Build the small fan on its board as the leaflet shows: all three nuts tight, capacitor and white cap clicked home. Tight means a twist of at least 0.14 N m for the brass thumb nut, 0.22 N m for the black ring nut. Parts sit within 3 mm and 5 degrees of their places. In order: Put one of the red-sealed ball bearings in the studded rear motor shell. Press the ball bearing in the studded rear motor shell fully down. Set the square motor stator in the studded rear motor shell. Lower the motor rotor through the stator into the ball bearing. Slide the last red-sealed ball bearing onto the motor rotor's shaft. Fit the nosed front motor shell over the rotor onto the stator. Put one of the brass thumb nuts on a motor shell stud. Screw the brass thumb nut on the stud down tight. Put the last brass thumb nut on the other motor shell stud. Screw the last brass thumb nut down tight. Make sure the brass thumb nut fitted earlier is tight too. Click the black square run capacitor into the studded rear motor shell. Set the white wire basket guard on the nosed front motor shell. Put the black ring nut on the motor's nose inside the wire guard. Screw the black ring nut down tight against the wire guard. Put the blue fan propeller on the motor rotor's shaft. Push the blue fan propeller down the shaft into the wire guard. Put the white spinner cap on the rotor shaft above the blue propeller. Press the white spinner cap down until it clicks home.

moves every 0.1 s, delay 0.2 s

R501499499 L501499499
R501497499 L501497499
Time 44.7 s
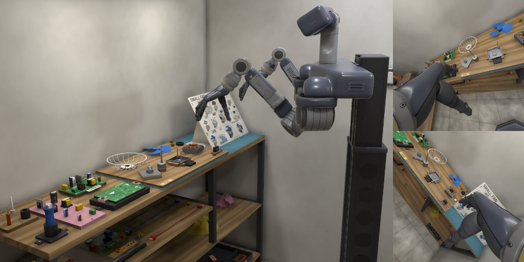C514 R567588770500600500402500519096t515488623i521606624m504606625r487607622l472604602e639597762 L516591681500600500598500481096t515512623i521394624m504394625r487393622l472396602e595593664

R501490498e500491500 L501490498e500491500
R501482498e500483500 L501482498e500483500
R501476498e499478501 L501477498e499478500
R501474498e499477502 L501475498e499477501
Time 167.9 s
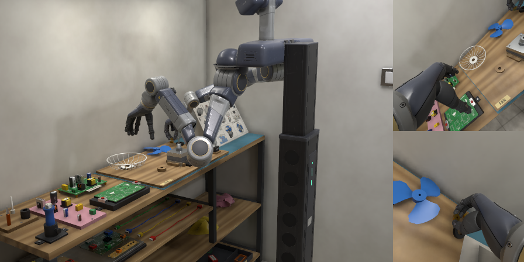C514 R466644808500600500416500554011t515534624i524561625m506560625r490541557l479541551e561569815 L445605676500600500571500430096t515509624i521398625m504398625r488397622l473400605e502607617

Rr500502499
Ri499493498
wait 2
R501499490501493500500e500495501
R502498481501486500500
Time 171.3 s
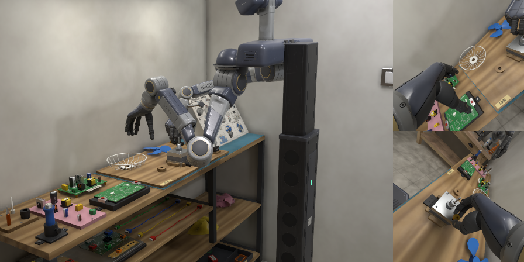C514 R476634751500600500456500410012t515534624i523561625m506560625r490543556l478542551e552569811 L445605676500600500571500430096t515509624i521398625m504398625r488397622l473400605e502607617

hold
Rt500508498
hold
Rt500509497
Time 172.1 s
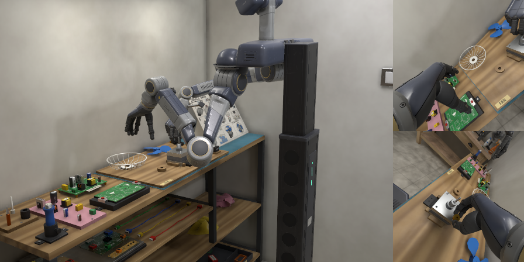C514 R476634751500600500455500410012t515534624i523561625m506560625r490543556l478542551e552569811 L445605676500600500571500430096t515509624i521398625m504398625r488397622l473400605e502607617

R501502501500507500500t501509497m500494497
R501502500500513500500t501507498i499497499m500496498
R502501500500516500500m500495498e505491505
R502501500500516500500t501512497i499495499m500494498
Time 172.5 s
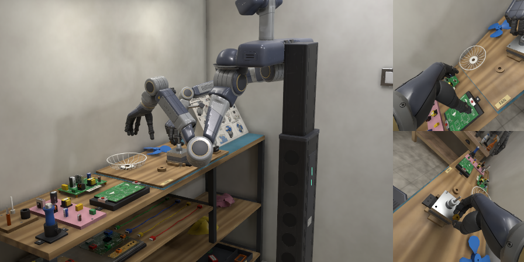C514 R475635751500600500449500414012t515534624i524561625m506560625r490543556l478542551e552569811 L445605676500600500571500430096t515509624i521398625m504398625r488397622l473400605e502607617

R502502500500516500500t501513496i499494498m500493497
R502502500500515500500e499486502
R502502500500509500500t501510497i499495499m500494498
Rt500509497
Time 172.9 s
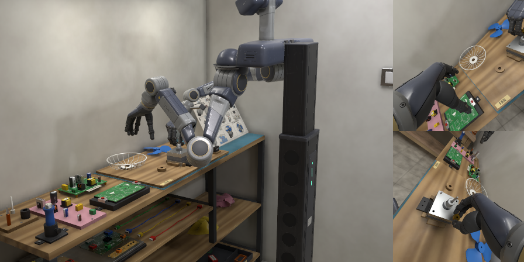C514 R475636751500600500429500429012t515534624i524561625m506561625r490543556l478542551e554565813 L445605676500600500571500430096t515509624i521398625m504398625r488397622l473400605e502607617

hold
Rt500507498i499496499m499495498 L502499500
R502499500500501500500t500505499i500497499m499496498
R502500500500508500500t500504499i500498499m500496498r500500501l500500501
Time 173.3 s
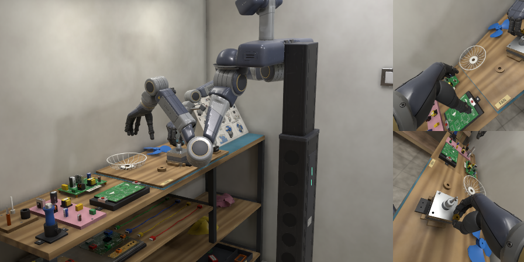C514 R475637751500600500426500433012t515534624i524562625m507561626r490543556l478542551e554562813 L445605676500600500571500430096t515509624i521398625m504398625r488397622l472400605e502607617

R502502500500515500500r500499501
R502502500500517501500r500499502l500499502
R502502499500518500500t501507498i499497499m500495498
R503502499500518500500t501509498i499495499m500494498r499500500l501500500
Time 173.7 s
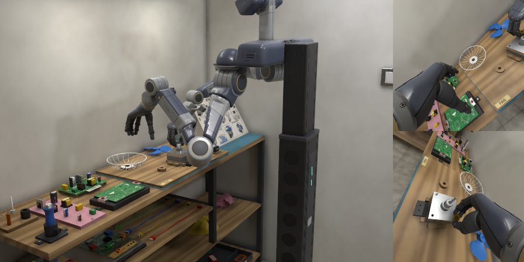C514 R476637751500600500415499448013t515534624i524562625m506561625r490542557l478541552e553558813 L445605675500600500571500430096t515509624i521398625m504398625r488397622l473400605e502607617

R503501499500518500500t501510497m499493497r500501499e501512499
R502500499500519500500t502510497r500501498l500501499
R502500499500519500500t502508498m500494498
R502500499500518500500t502506498i499496499m500495498l500500499e498516496
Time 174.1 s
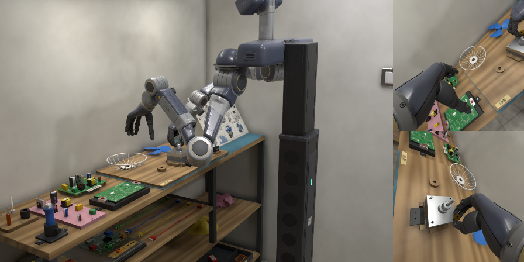C514 R476638751500600500405500469012t514535624i524562625m506561625r490543557l479541552e553561813 L445605676500600500571500430096t515509624i521398625m504398625r488397622l473400605e502607617

R502500499500518500500t502505498
R502500499500518500500t501504499i499498499
R502500499501519501500t501505499i500497499r500500501l500500501
R502500499501519501500t502509497i499495498m500493497e490511491
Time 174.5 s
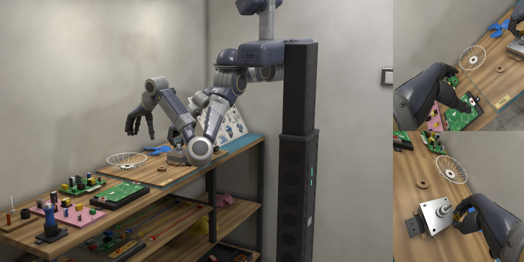C514 R476638751499600499400499500012t515534624i523562625m506561625r490543556l478542551e552570811 L445605676500600500571500430096t515509624i521398625m504398625r488397622l473400605e502607617

R502500499500518500500t502512496i499494498
R502500499500518500500r500500499l501500500
R502500499500518500500t502513496i499493498m500491497
R502500499500518499500t502514495m500491496
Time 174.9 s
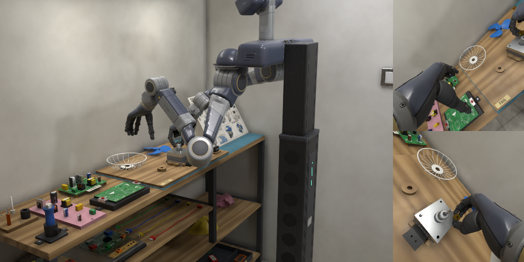C514 R476638750498600500403499525012t515535624i523562625m506561625r490543557l478542552e549573808 L445605676500600500571500430096t515509624i521398625m504398625r488397622l473400605e502607617

R501500499500519499500l500500499
R501500499500519500500t502513496e486507486
R502500499500518500500
R502500499500518500500
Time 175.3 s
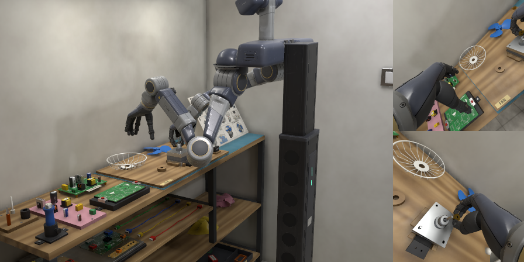C514 R476638750499600500416499554011t515535624i524561625m506561625r490543556l478542551e543579801 L445605676500600500571500430096t515509624i521398625m504398625r488397622l473400605e502607617

R501500499500518500500
R501500499500518500500t502512496i499494498m499492497e488505485
R502500499500517500500t502511496
R502500499500510500500m500493497
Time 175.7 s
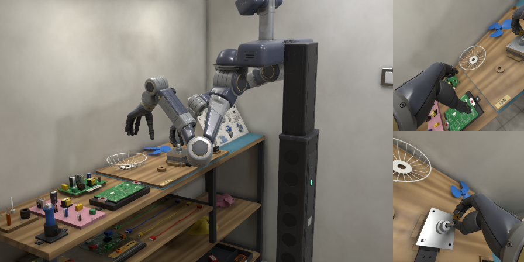C514 R476638750498600501431499572011t515535624i524561625m506561625r490543556l478542551e540582796 L445605676500600500571500430096t515509624i521398625m504398625r488397622l473400605e502607617

Rt501510497
Rt502513496i499493498m500492497
Rt502515495i498492497m499491496
Rt501511496i499494498m499493497
R500498500500499499500t500504499i500498499m500498499
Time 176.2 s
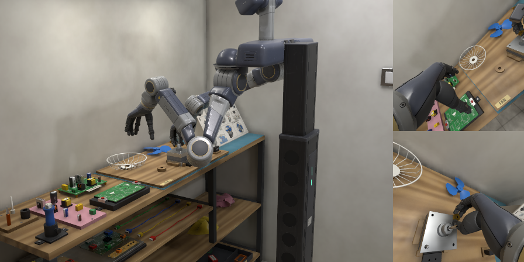C514 R476638750498600501441498580011t516535624i524561625m506561625r490543556l478542551e537583793 L445605676500600500571500430096t515509624i521398625m504398625r488397622l473400605e502607617

R500497501500493499500t500499500i500501500m501501500
R500497502500475499500t500498500i500502500m501502500e513489520
R500498502500457500500t500497500i500503500m500503500
R501499501500450500500t500498500e532480536
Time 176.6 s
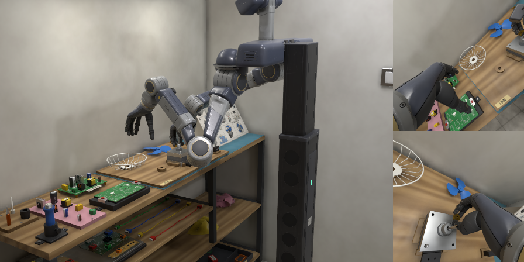C514 R475638750500600501437499578013t515534624i524562625m506562625r490543556l478542551e537582793 L445605675500600500571500430096t515509624i521398625m504398625r488397622l472400605e502607617

R502499501500448500500i500501500m500502500
R502499501500449499500e524469526
R502500500499452499500t500498500m500501500r500499502l500499501e511456518
R501499501499460500500i500501500r500498506l501498505
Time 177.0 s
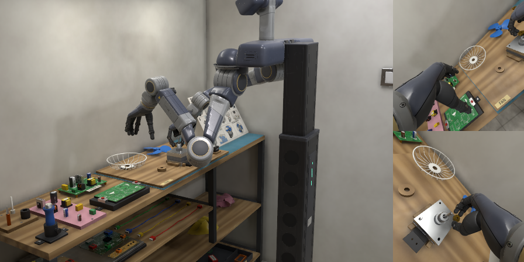C514 R475637750500600501401500517019t515531624i524565625m506565625r490543556l478542551e549574808 L445605676500600500571500430096t515509624i521398625m504398625r488397622l473400605e502607617

R500498502499470501500t500498500l500499504e498468503
R500499501499475501500r500499503l501498504
R500499501500475500500t500499500r500500502l500499504
R500499500500474500500r500500502l501499504e504522500
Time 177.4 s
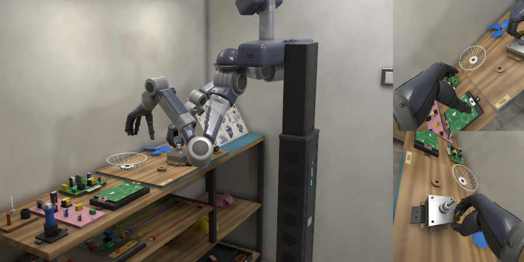C514 R476637750500600501412501453022t515529624i524566625m506566625r490541561l478540555e551555812 L445605676500600500571500430096t515509624i521398625m504398625r488397622l473400605e502607617

R501499499500471500500e509543499
R502500500500469500500r500500502e505548493
R502500500500472500500r500500502e499538489
R502503499500484500500e497525490
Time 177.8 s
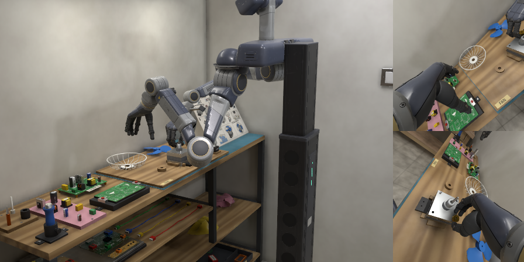C514 R475637750500600501433501425023t515528624i524566625m506566625r490541563l479539559e553564812 L445605675500600500571500430096t515509624i521398625m504398625r488397622l473400605e502607617

R501506499r500500502
R501505500
R502502500i500501501
R502502501m500501500
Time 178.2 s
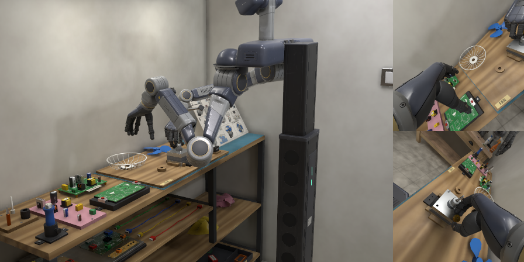C514 R475639750500600501455500411022t515528624i524565625m506565625r490541566l479539559e553576809 L445605675500600500571500430096t515509624i521398625m504398625r488397622l473400605e502607617

hold
hold
Re501507498
Re504519494
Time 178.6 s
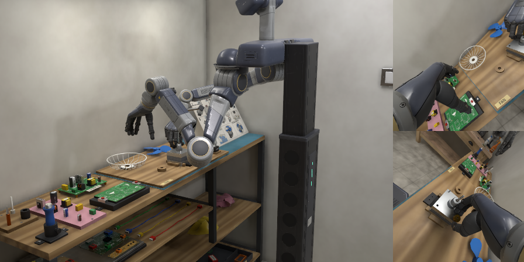C514 R475639750500600500455500411023t515528624i524565625m506566625r490541566l479539559e553576809 L445605675500600500571500430096t515509624i521398625m504398625r488397622l473400605e502607617

Re506527490
Re506531486
R501502500i500502500e505531483
Re504530481
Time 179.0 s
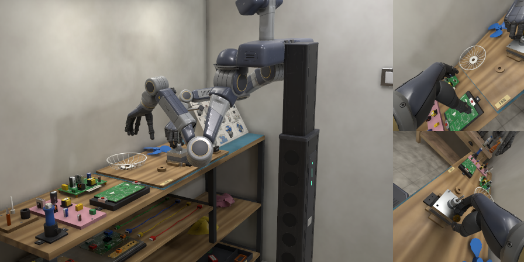C514 R475639750500600500455500411023t515528624i524565625m506566625r490541566l479539559e555587805 L445605676500600500571500430096t515509624i521398625m504398625r488397622l473400605e502607617

Ri500503501e503528480
Re502526479
Re501523478
Re501519479
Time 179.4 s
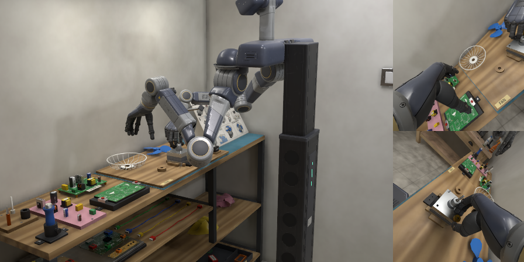C514 R475639750500600500455500411023t515528624i523565625m506566625r490541566l479539559e557597799 L445605675500600500571500430096t515509624i521398625m504398625r488397622l473400605e502607617

hold
hold
R501502501i500504501
hold
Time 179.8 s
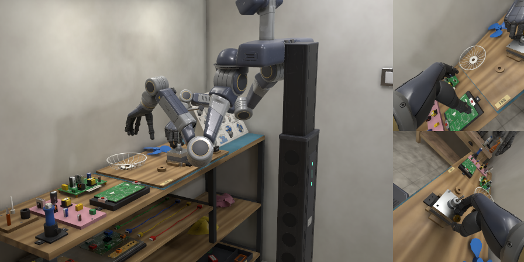C514 R475638750500600500455500411023t515528624i523566625m506566625r490541566l479539559e557604791 L445605675500600500571500430096t515509624i521398625m504398625r488397622l473400605e502607617

Ri501504501
R501501500t500502500i501500500
R501498500t500508498i500496499m500497499r500500498l500501499
R501496500501501500500t501513497i499493498m500494498r500500497l500500497
R501496500500503501500t502518494i499490497m500491497l501500497
R501497499500514501500r500500497l501500497
R501498499500534500500t502517494i499492498m500494498r500500497
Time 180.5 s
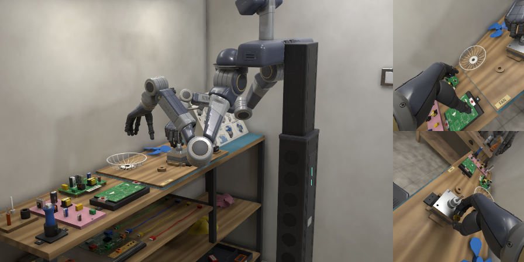C514 R475638751500600501454501411013t515533623i523561624m506562624r490541564l479539557e557604791 L445605676500600500571500430096t515509624i521398625m504398625r488397622l473400605e502607617

R501498499500549501500l500500498
R501498499501554501500m499493498r499500497l500500498
R500498499500554501500t502517494i499492497l500501498
R500498499500555501500i498491497m500491497r500501497l500501498
